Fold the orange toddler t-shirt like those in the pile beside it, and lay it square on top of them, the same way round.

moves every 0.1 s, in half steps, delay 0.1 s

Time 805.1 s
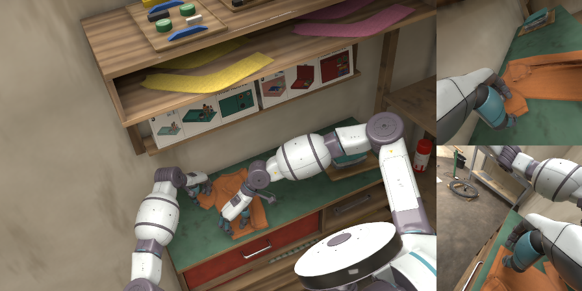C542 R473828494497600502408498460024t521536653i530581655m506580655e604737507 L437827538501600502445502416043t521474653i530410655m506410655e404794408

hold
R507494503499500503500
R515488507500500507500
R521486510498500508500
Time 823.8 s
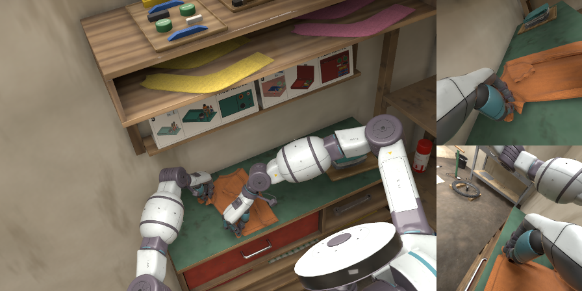C542 R475832494499600501408499460000t518555652i530560654m505560654e605740508 L440832543501600502444502417000t523446651i533429655m506435653e407796412

R503488501 L506484501507504503500m500508496
R503488501 L506484501505504504500t502473487m500508496
R503488501 L506484501504504502500i496523490
R501490502 L507486503504504502500
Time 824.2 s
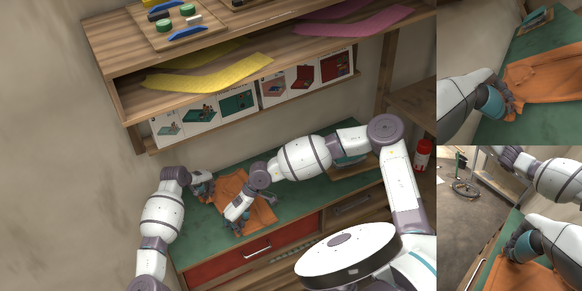C542 R475830494499600501408499460000t518555652i530560654m505560654e605739508 L441829543499600506442504419000t523446651i533429655m506436652e406796412

R501492502 L506488501
L503494501503502501500
L500498500
R500500500 L500500500500500500500
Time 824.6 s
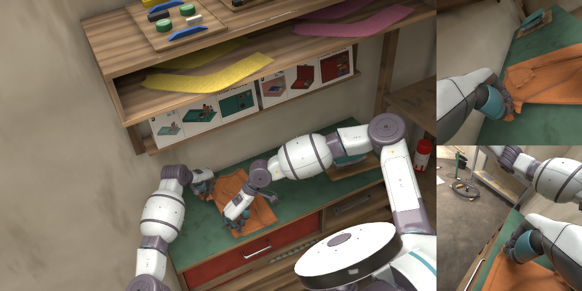C542 R476829495499600501408499460000t518555652i530560654m505560654e606739507 L442827543498600508440505420000t522446651i527428655m506436652e406795412

Rt503497501i500504500m501504500 L500500500
hold
Ri500503500m500504500
Rt503510496i500492497m500497498
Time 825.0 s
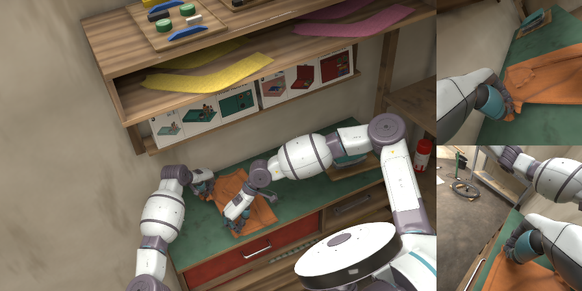C542 R476829495499600501408499460000t519554652i530565655m506564654e606739507 L442827543498600508440505420000t522446651i527428655m506436652e406795412

Rt503505497i500496498m500501499
Rt502490500i501510501m499511501
Rt501476501i501521502m499521502
R498498501t501473502i501521501m499517501
Rt500482501i499515500m500513500
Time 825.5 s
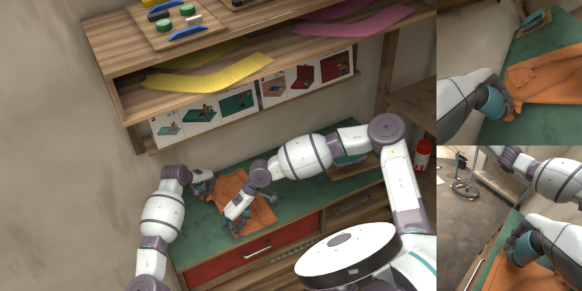C542 R476829495499600501408499460006t520547652i532573655m505574655e606739507 L442827543498600508441505420000t522446651i527428655m506436652e406795412

R498500501
R498500501498500501500i499502499
Rm501501500
R498500501i499500500
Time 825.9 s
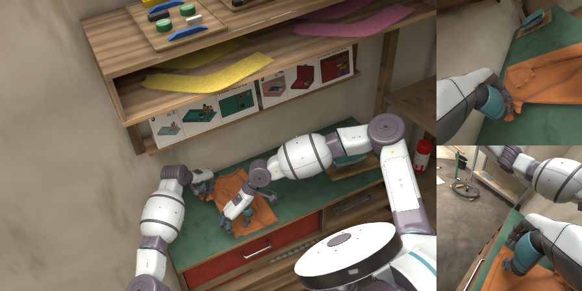C542 R475828495499600500408499460037t520529653i531587655m505586655e606739508 L442827543498600508441505420000t522446651i527428655m506436652e406795412

R498500501t501501501i499499500
R498500501
R498500501
hold
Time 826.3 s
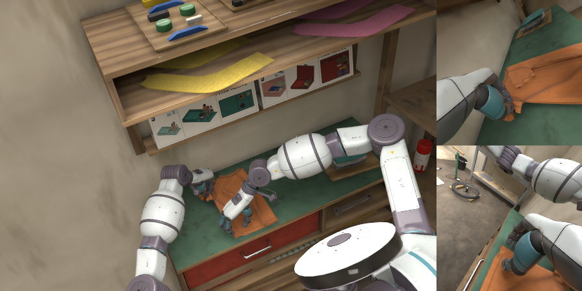C542 R475828495498600500408499460037t521529653i530586655m506587655e606739508 L442827543498600508441505420000t522446651i527428655m506436652e406795412

R498500501499500503500
hold
R500500500500500500500
hold
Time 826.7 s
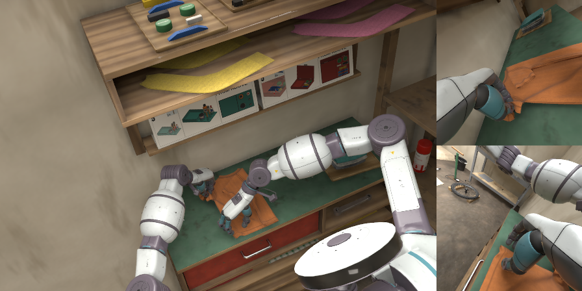C542 R474828495497600500408497460036t521530654i530586655m506587655e606740508 L442827543498600508441505420000t522446651i527428655m506436652e406795412

hold
R500504500
R500508500
R500512500
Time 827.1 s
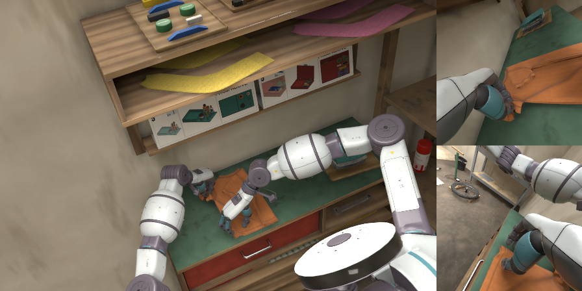C542 R474829495498600500408498460036t521530654i530586655m506587655e606740508 L442827543498600508441505420000t522446651i527428655m506436652e406795412

R500514500
R499514498
R497514499
R497512499
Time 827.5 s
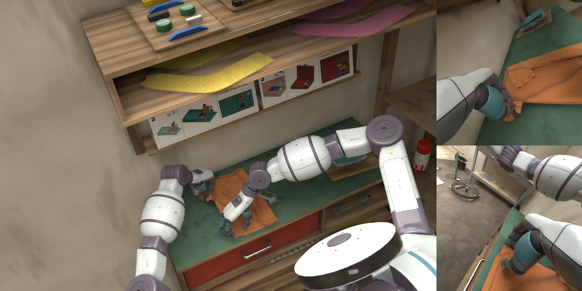C542 R474832495498600500408498460036t521530654i530586655m506587655e605741508 L442827543498600508441505420000t522446651i527428655m506436652e406795412

R500510500
hold
R500504500
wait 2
R501504502t500504500i500496500m500496500
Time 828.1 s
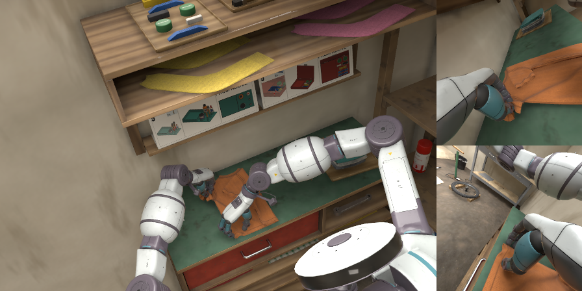C542 R474833495498600500408498460036t521530654i530586655m506587655e605742508 L442827543498600508441505420000t522446651i527428655m506436652e406795412

R504504502t500506500i500495500m500494500
R504506502i500495500
R504506502t500506500i500494500m500494500
R504506502t500506500i500495500m500494500
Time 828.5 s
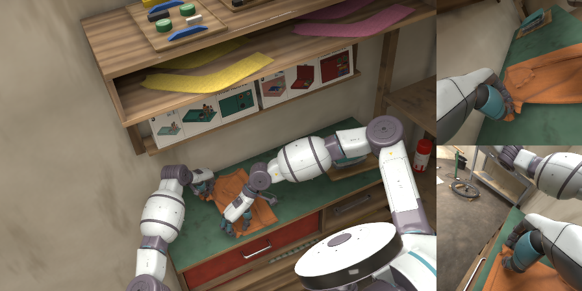C542 R475833495498600500408498460027t521533654i530581655m506581655e605742508 L442827543498600508440505420000t522446651i527428655m506436652e406795412

R504506502t500506500i500494500m500494500
R504506502t500507500i500494500m500494500
Rt500507499i500494500m500494500
R503506501t500508499i500494500m500494500
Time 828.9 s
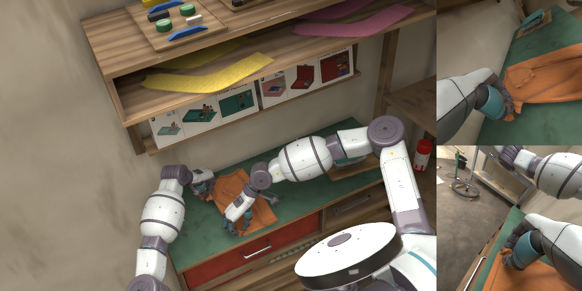C542 R476833496498600500408498460015t521538654i530574655m506574655e606742508 L442827543498600508440505420000t522446651i527428655m506436652e406795412

R504506502t500509499i500494500m500494500
R504506502i500494499m500494499
Rt500507499i500493499m500494499
R500506500t500508499m500494499
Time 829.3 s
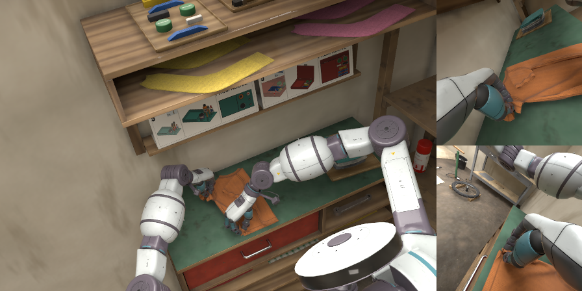C542 R477833496498600500408498460003t522543654i530567655m506567655e607742508 L442827543498600508440505420000t522446651i527428655m506436652e406795412

Rt500506499i500495500m500495500
Rt500504499i500498500m500499500
Rt501518494i499490496m501495497
Rt503531488i499481491m501490495
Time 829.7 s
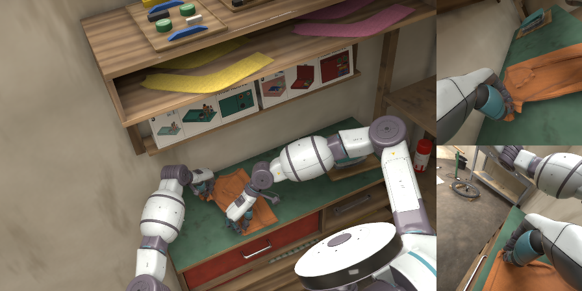C542 R477833496498600500408498460000t522544654i530564655m506564655e607742508 L442827543498600508441505420000t522446651i527428655m506436652e406795412

Rt504541482i499476488m501487493
hold
Ri496479489m501490495
Ri498476488
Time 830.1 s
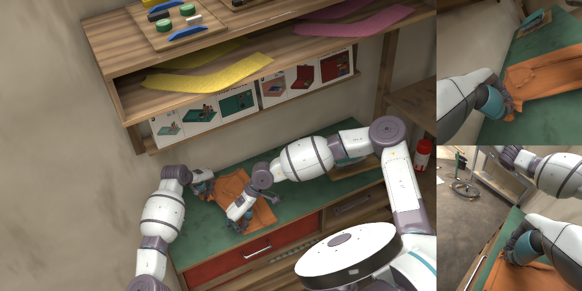C542 R477833496498600500408498460000t520547654i530564655m504561654e608742508 L442827543498600508440505420000t522446651i527428655m506436652e406795412

hold
hold
R499500498 L501494502503504501500e498488501
R500496500 L505488504504506502500e500490500
R500494500499500503500 L508482502507508503500
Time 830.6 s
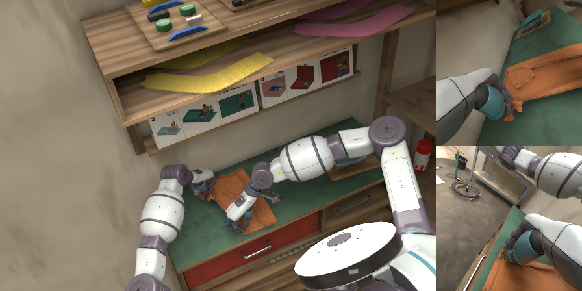C542 R477832496498600500408498460000t521547654i531564655m504561654e608742508 L442825544498600510439506421000t522446651i527428655m506436652e406794412

R502492499 L513484501507508503500
R502490499499500503500 L512482504507508503500
R502490499 L513480505508510504500
R503492501499500503500 L516482506509512506500
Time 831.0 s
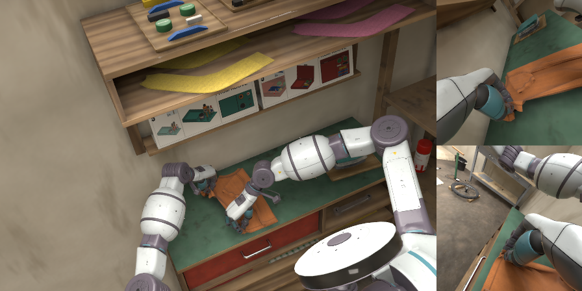C542 R477831496496600500408496460000t521547654i531564655m504561654e609742508 L444822544496599514434508425000t522446651i527428655m506436652e406794412

R503490501 L518484505507514507500
R503492501499500503500 L521486505508518512500
R503492501499500503500 L523484509509520513500
R506492501499500503500 L526486509510522518500
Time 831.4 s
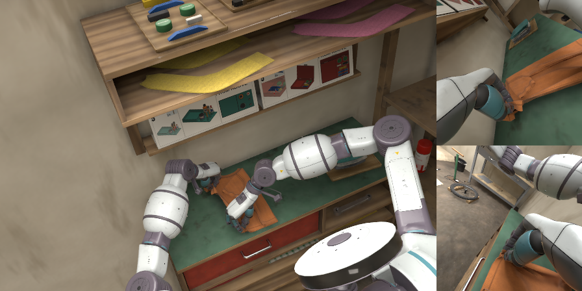C542 R477829496494600500409494460000t521547654i531564655m504561654e611742508 L448818546491597522425508434000t522446651i527428655m506436652e407793413

R506492501501500504500 L531488510509526523500
R506494501499500506500 L534488511507526524500e513478523
R507496503499500506500 L535490512505526525500e515474526
R507498503499502506500 L532496512504524524500
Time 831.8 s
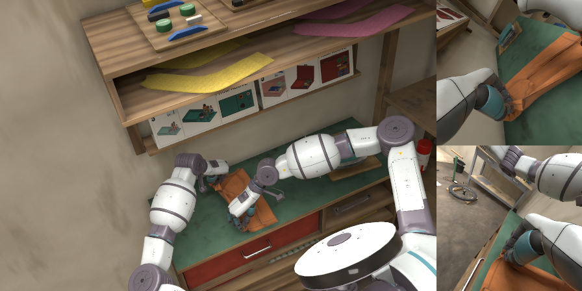C542 R478827496491600499409491460000t521547654i531564655m504561654e614743508 L454815548480593530414498449000t522446651i527428655m506436652e410790418

R506500501499502506500 L532500512501522523500
R506502501498500508500 L530504511499518520500
R507502503497500509500 L531508513497514517500
R508502504497500509500 L529512514496512515500
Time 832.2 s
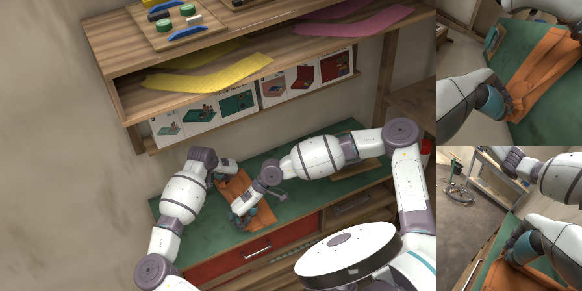C542 R480827497485599498409485461000t520547654i531564655m504561654e619747508 L462816551470589535408482464000t523446651i526428655m506436652e415786425

R507502503498500508500 L530514511493510515500
R507502503498500508500 L524516510495508513500i503525490
R506502501497500507500 L521516510495508511500
R506504501497500507500 L519516506495508511500
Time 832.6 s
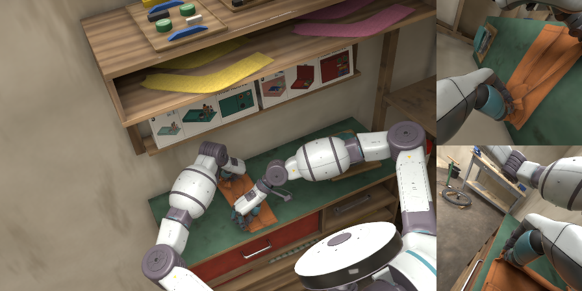C542 R481827497479598497410480461000t521547654i531564655m504561654e623750508 L466819554464587534408473471000t524446651i532429655m506437652e420784430

R504504502497500507500 L517516507495508511500m500507497
R504504502 L515518507497506509500
R504506502498500504500 L513518505498506508500
R504506502498500504500 L509518503497506507500t501474488e511492512
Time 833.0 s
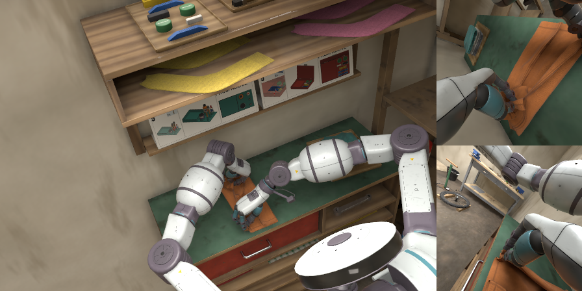C542 R481828497476597495411476461000t521547654i531564655m504561654e626755509 L470822555459585533409466477000t525445651i538431655m505439651e424784434

R504504502498500504500 L509518503497506507500e511492512
R501502502 L509516503497506507500
R501504502499500503500 L508516502497504507500t501474487m501505498
R500504500 L504510502i491523490
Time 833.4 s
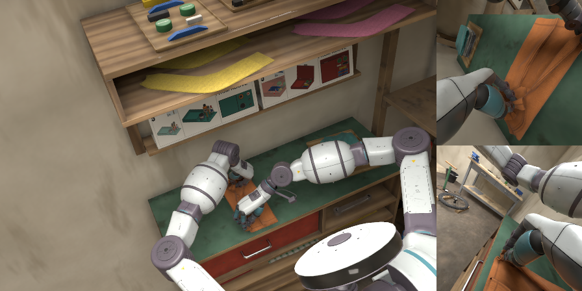C542 R482829498473596494412473461000t521547654i531564655m504561654e628758509 L472826556456584533410460482000t525444651i538431655m505440651e426783437

hold
hold
L499500498t500473487i488520491
hold
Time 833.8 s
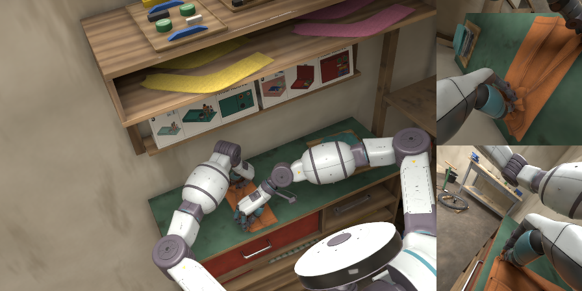C542 R482829498473596494412472461000t520547654i531564655m504561654e628759509 L472827556456583533410459482000t526444651i541433655m506441651e427783437

R501500502501500497500t505533486i498480490m502493495 L500500500502500496500t500478490i490518492m501502499
R503500501503500493500t503515494i498495496m501503498 L501500502503500491500t500497497i497508496m500493501
R500498500503500491500t502496499i500509499m501514500 L501500502504500488500t498515502i498496498m500484503
R499498498505500489500t502490500i502515501m501515500 L501500502504498485500t497521503i498494499m500483503
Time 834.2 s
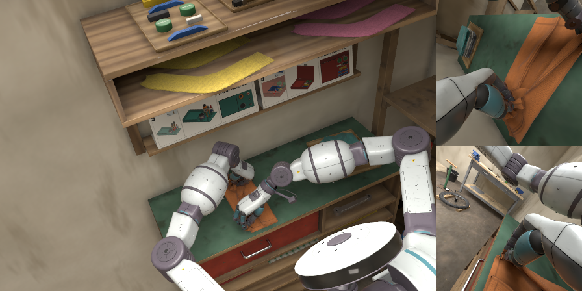C542 R482829498476597495411476461000t519549653i528567655m505565654e627757509 L472827556459585534409464481000t524443650i532427656m506438651e426784436

R500498500505500487500t502487501i501513500m501514501 L503498501505498482500t497523503i498493499m500483503
R503500501507500485500i500508500m501507501 L503500501505498479500t499512502m500493501
R501498502507500485500t500497500i500501499m500502500 L503500501507498478500t500504500i500498500m500498500
R500498500506500484500i500499500m500499500 L503500501507498478500t501499500
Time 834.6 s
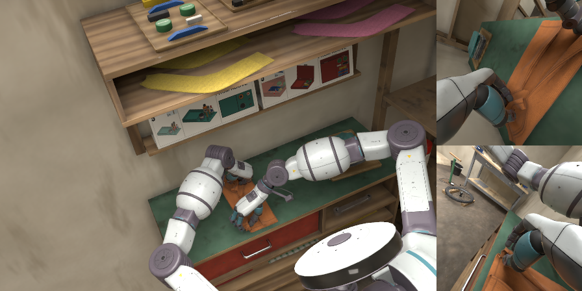C542 R483829498486599500409487460022t522537653i530579654m506579654e621747508 L474827557472588538405479478025t521465653i530420654m506419655e423790433

R502498499507500483500 L503500501507498478500
R501498502509500484500 L503500501505498479500t500499500i500501500
R503498501507500485500t500503500i500499500 L503502501505498479500
R503500501505500487500t500507499i500497499m500499500 L504500502506498481500
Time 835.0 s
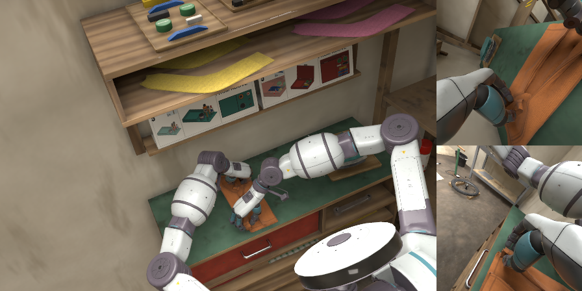C542 R484829499498600505408500460020t521538653i530578655m506578654e615738507 L475827557486590541403495476023t521464653i530421655m506420654e421797429

R501500502504500488500t501509498i500495498m500498499 L503502501506498484500
R501500502505500489500t500506499i500496499 L501500502505498487500e492514488
R500498500504500492500t500501500i500499500 L501502502503500491500
Rt500498501i500501501
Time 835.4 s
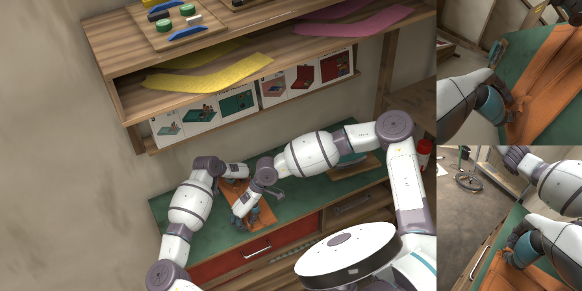C542 R485829499506599508409509460010t522545652i530574653m506577653e610734505 L476827557494590544403506475023t521464653i530421655m506420654e419800427

Rt500497501m500500501
hold
Rt500498500
Rm500499500
Rt500499500
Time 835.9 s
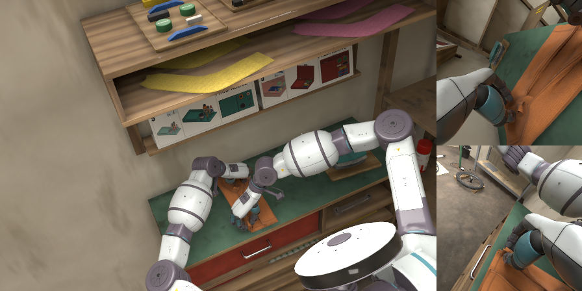C542 R485829499506599508409509460013t522542653i530575654m506577654e610734505 L476827557495590544403506475023t521464653i530421655m506420654e419801427

R503500501 L506500501501498497500
R507500503 L509500503500496493500
R509500506501500497500 L512502504500496493500
R509500506 L513502505500498493500
